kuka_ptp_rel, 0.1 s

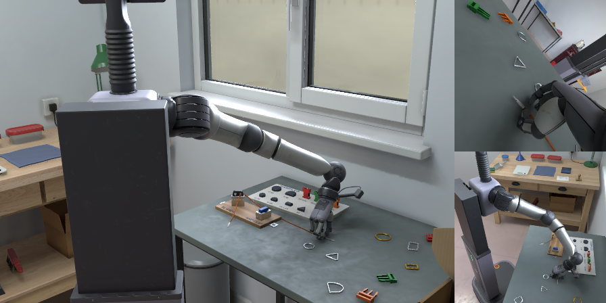R joints 62 30 -62 58 -107 88 -46, 173 -544 3, -5 -5 -100, -74 67 0, 8, tips 15 25 90, 15 54 92, 5 36 62, -8 34 55. Torso joints 828. Base. Camera -1234 -214 742, 95 -3 -31, -4 -100 -2

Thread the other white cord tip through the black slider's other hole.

PTP_REL {A1 -0.32, A2 0.18, A3 0.21, A4 -0.52, A5 0.09, A6 -0.05, A7 0.25}
GRIP(8.1)
